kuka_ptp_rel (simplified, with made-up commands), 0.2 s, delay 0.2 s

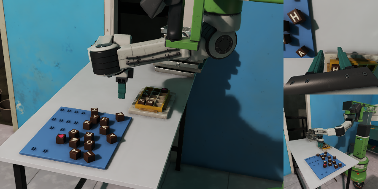R joints -32 82 102 109 -79 -82 90, 700 -159 81, 0 0 -100, 21 -98 0, 40. Torso joints 388. Base. Camera 288 1256 811, 20 -87 -45, -97 -24 4

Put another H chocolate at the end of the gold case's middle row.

PTP_REL {A1 -2.96, A2 -0.40, A3 0.30, A4 -5.19, A5 -0.63, A6 1.22, A7 3.54}
